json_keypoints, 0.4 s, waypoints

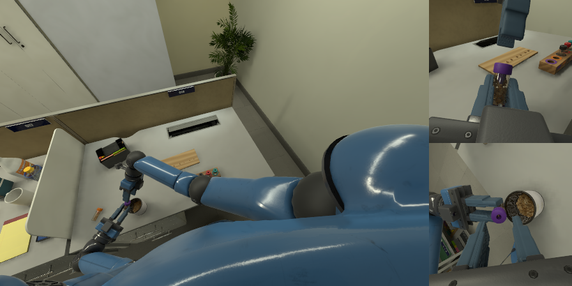R 416 299 189, -30 50 -81, 72 -44 -54, 36. L 387 344 130, 73 -67 -11, -68 -71 -20, 22. Base. Camera 98 -22 923, 53 -19 -83, -33 -94 0
{"right": {"points": [451.6, 238.7, 286.6, 395.9, 311.0, 203.9, 435.9, 286.3, 174.1]}, "left": {"points": [299.1, 424.8, 143.1, 373.1, 329.6, 125.8, 401.2, 359.0, 134.2]}, "base": [0.0, 0.0, 0.000]}

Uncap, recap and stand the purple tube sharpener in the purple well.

{"right": {"points": [450.6, 242.2, 284.9, 395.4, 315.1, 202.4, 435.3, 290.4, 172.6]}, "left": {"points": [299.1, 424.2, 143.4, 375.8, 331.9, 126.8, 398.5, 355.7, 133.7]}}
